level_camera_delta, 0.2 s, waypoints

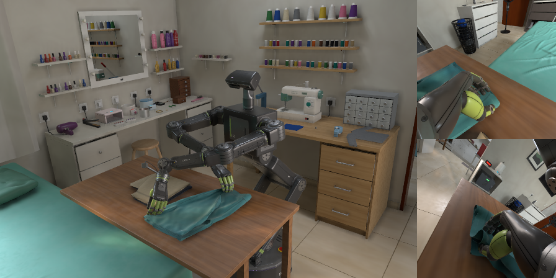R 59 833 1532, 14 97 -22, 52 -26 -81, 32, tips 15 22 124, 21 69 126, 4 70 126, -13 70 123, -28 73 110. L -319 819 1338, -48 87 -12, -30 -4 95, 32, tips 15 -23 124, 21 -71 126, 4 -70 125, -13 -70 122, -28 -74 110. Base. Camera 1644, -2 34 94, 100 5 0

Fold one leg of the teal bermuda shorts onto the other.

R498501500500500500508t500496500i500506500m500505500r500505499l501504499 L501502500500500500509t500505500i500496500m500496500r501495499l501497500 B500500500
